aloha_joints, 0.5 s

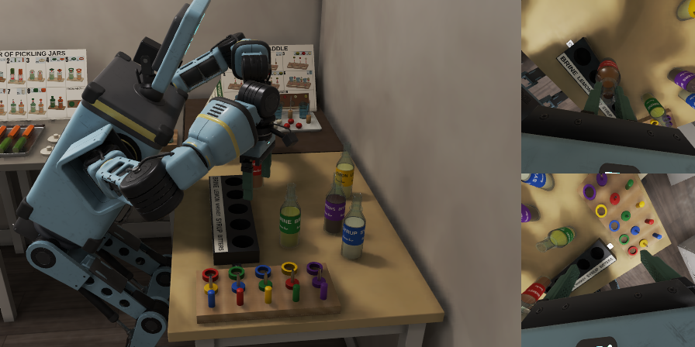R joints 153 60 -89 105 -68 112 -111, 452 -331 259, -1 -1 -100, -33 -94 1, 110. L joints 152 18 -91 99 117 -93 135, 440 23 226, 1 0 -100, 79 -61 1, 24. Torso joints 296. Base. Camera 466 -1449 861, -1 89 -46, 100 1 1
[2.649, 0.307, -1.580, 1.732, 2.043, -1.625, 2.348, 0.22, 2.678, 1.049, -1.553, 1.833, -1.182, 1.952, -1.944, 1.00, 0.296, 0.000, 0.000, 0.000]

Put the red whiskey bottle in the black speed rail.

[2.667, 0.042, -1.553, 1.609, 2.067, -1.581, 2.487, 0.00, 2.678, 1.050, -1.553, 1.834, -1.182, 1.951, -1.943, 1.00, 0.297, 0.000, 0.000, 0.000]
